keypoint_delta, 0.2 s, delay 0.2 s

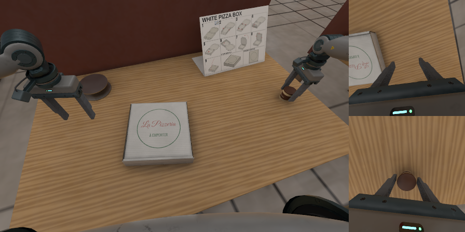R 575 591 560, 0 100 -1, -5 1 100, 73. L -346 468 334, 0 100 0, -100 0 -4, 85. Base. Head -6 54. Camera 630, 0 82 58, 100 0 0

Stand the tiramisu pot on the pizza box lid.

R500505499499500500499500500 L500500500 B500500500
